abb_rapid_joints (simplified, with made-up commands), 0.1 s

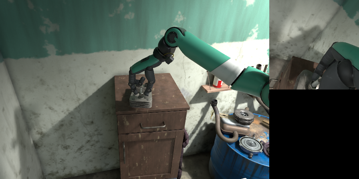R joints -38 -5 116 14 -77 -23, 406 341 857, 1 -1 -100, 47 88 0, 12, tips 21 35 153, 23 81 155, 9 54 93. Camera -306 542 1297, 84 -20 -50, -24 -97 0
MoveAbsJ [-38.0,-4.9,115.8,14.1,-76.8,-23.1], v10, fine, tool0;
g_MoveTo 12.1;
Set_thumb [21.3,34.9,153.4];
Set_index [23.1,80.8,154.7];
Set_middle [8.8,54.1,92.7];

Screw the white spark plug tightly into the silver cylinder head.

MoveAbsJ [-32.6,0.6,110.1,28.6,-86.8,-48.3], v600, fine, tool0;
g_MoveTo 8.8;
Set_thumb [21.3,38.9,153.4];
Set_index [23.1,77.8,154.7];
Set_middle [8.7,54.1,92.9];
